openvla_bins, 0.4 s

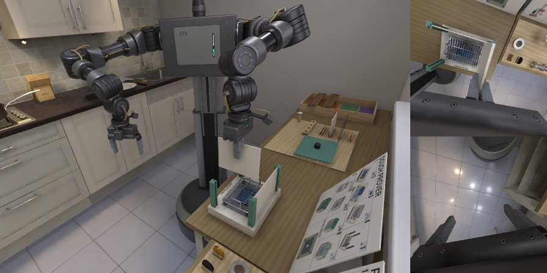R -332 63 939, 6 88 47, 98 4 -19, 110. L 106 57 701, 5 88 48, -57 42 -71, 3. Base. Camera 1413, -6 -88 -47

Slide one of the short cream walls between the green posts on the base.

128 128 128 128 128 128 255 116 156 132 128 134 131 1 128 128 128
